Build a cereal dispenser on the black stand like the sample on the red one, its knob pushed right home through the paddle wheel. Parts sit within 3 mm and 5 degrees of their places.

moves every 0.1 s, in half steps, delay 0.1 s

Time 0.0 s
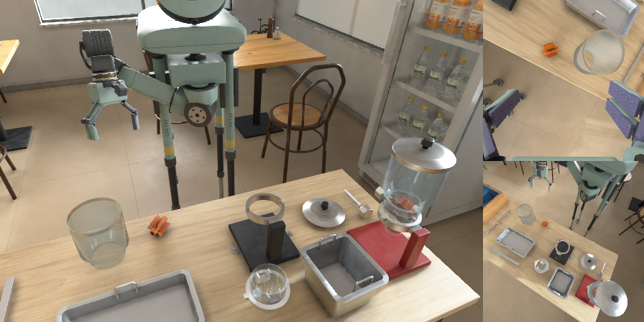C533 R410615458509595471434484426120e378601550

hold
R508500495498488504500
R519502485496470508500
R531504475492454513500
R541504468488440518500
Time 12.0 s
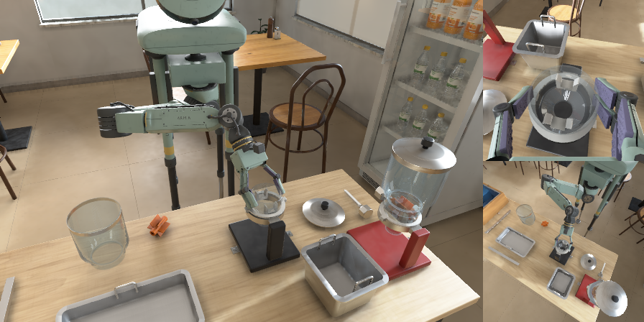C533 R517646428542567438417500444089e403616479

R500512500
hold
hold
R501504497
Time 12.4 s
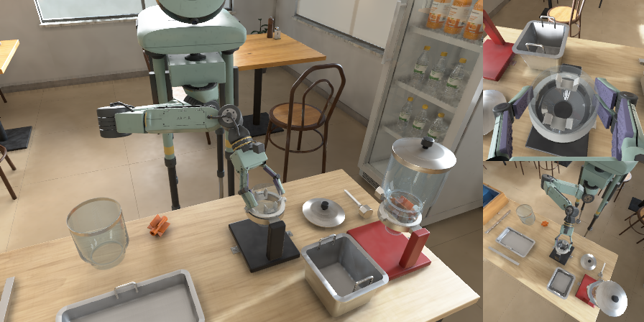C533 R517646428542566437417500444089e403616479

R502498496
hold
R501502497
R501506497
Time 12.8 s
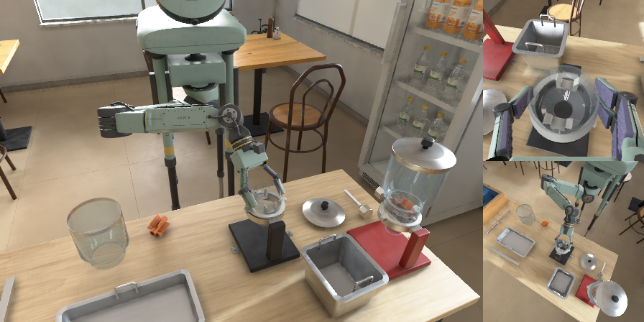C533 R517646428541567439417500445089e403616479

R501508497
R501512497
hold
R501514494
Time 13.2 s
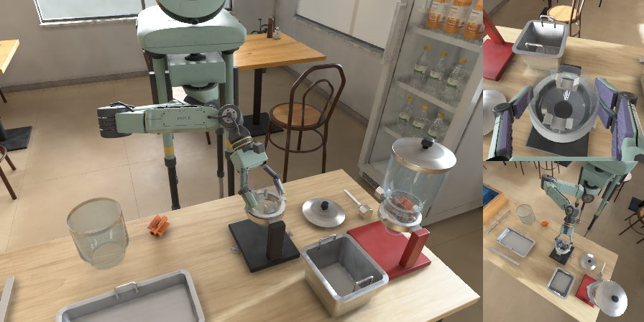C533 R517646428541566438417500445089e403616479

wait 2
R499504498
R498498501
hold
R498502501
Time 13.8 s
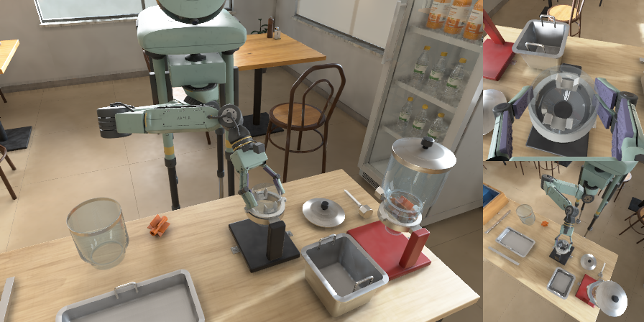C533 R517646428541567438417500444089e403616479

R500506500
R500510500
R500512500
R500512500e498500501
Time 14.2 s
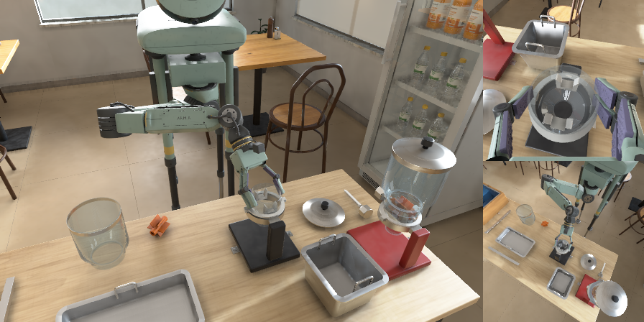C533 R517646428541566437417499444089e403616479

R500512500
hold
hold
R500496500
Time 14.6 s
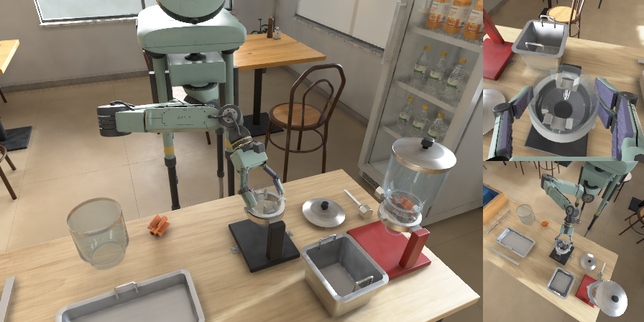C533 R517647428541566437417498444089e403615479

R500478500
R500460500
R500456500
R500458500
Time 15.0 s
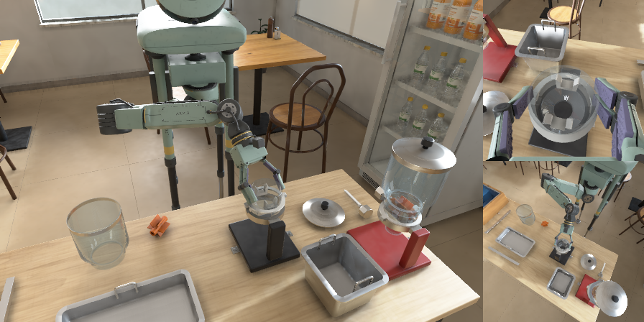C533 R517641428542567438417501444089e403614479

R500458500
R500456500
R500460500e506478506
R500466500e504480507
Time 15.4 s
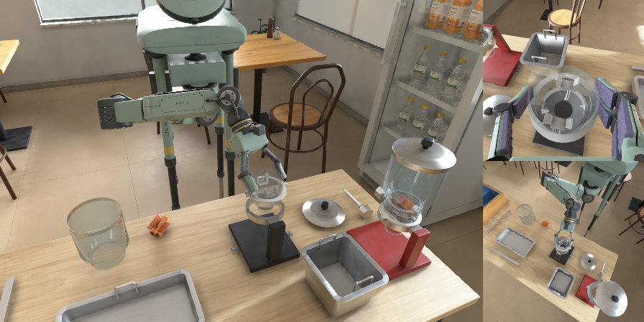C533 R517632428542567438417501444089e404610480

R500472500
R500484500
hold
hold
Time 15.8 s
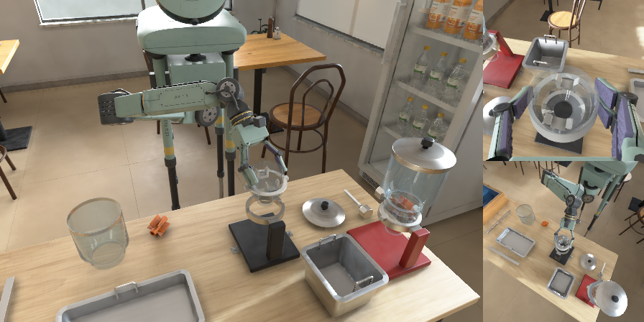C533 R517627428541567438417500444089e405607481

R500524500
R500546500
R500552500
R500550500
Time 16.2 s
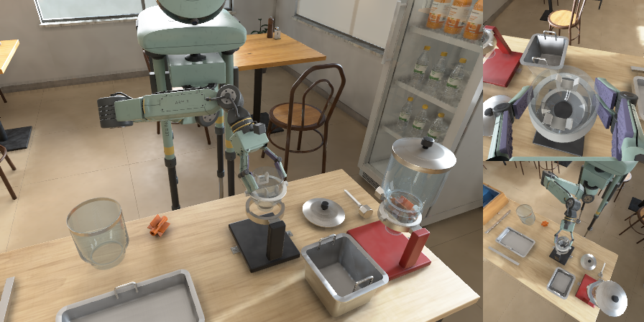C533 R517634428542567438417500444089e404609480

R500548500e496514498
R501544502
R498536501
R498526501
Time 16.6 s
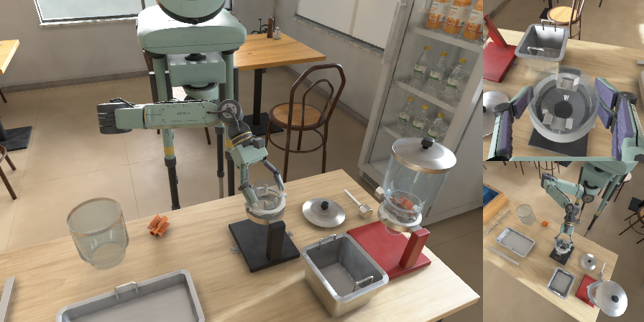C533 R517644428542567438417500444089e403613480

R500520500
R500518500
R500510500
hold
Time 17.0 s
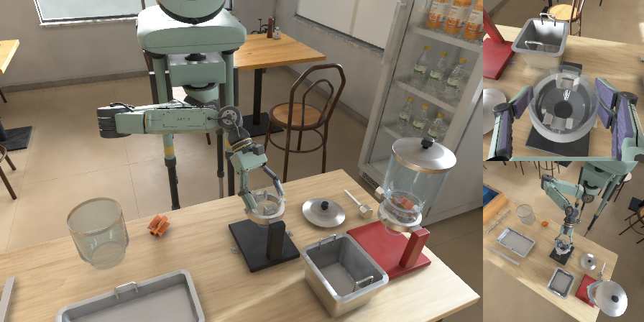C533 R517648428542567438417500445089e403616479

hold
R500504500500502500517
hold
hold
R500500500
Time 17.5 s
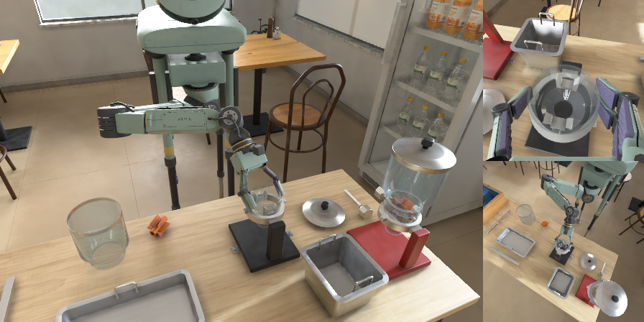C533 R517648428541567437416500445093e403616479

hold
hold
hold
hold
R498474504
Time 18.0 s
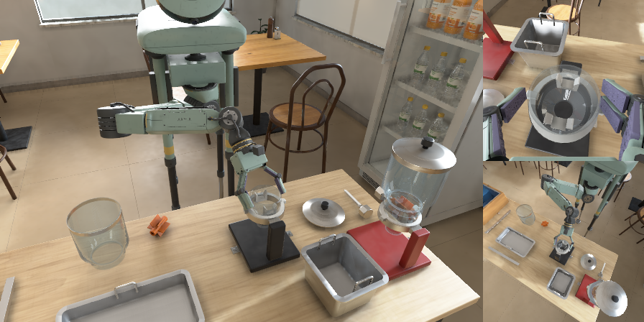C533 R517648428541567438416500445106e403616479

R496448508
R491436511
R482436512503500501460e490470521
R462448511504508499460e484472530
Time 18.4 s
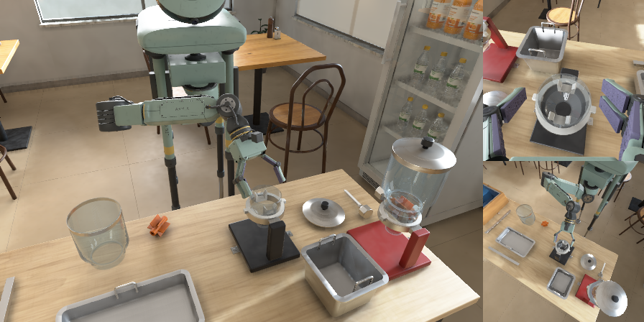C533 R515637430541567438416500445106e402612481

R440464511507518500460e474480536
R419482512510526501460e463486546
R406498514511530502462e460490552
R403518516511532502500e457500555
